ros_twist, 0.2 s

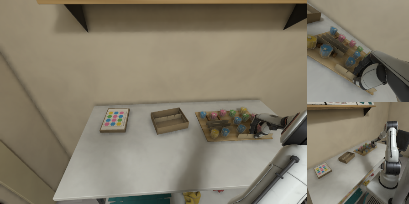R 544 -488 48, 6 0 -100, 100 -2 6, 0, tips 21 54 177, 34 75 178, 9 75 179, -14 57 94, -30 56 85. Base. Camera 28 150 699, 80 -4 -60, -5 -100 0

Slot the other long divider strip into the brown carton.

twist: {linear: {x: 0.005, y: 0.000, z: 0.106}, angular: {x: 0.00, y: 0.00, z: 0.00}}
gripper: {position: 0.000}
thumb: {thumb_x: 0.005, thumb_y: 0.029, thumb_z: -0.008}
index: {index_x: -0.003, index_y: 0.002, index_z: -0.003}
middle: {middle_x: 0.001, middle_y: -0.001, middle_z: -0.007}
ring: {ring_x: 0.000, ring_y: 0.000, ring_z: -0.018}
little: {little_x: 0.002, little_y: 0.000, little_z: -0.014}
cmd_vel: {linear: {x: 0.000, y: 0.000}, angular: {z: 0.00}}
